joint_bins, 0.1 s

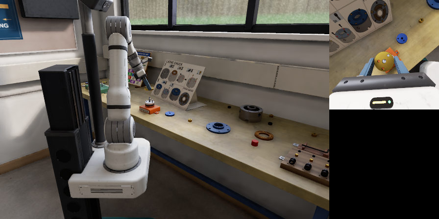R joints -92 12 105 -31 62 96, 145 487 1015, 45 9 -89, 18 -98 0, 58. Torso joints 397. Base. Camera 244 -782 1357, 0 93 -36, 100 0 1

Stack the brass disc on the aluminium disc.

129 128 131 127 126 132 110 128 128 128 128
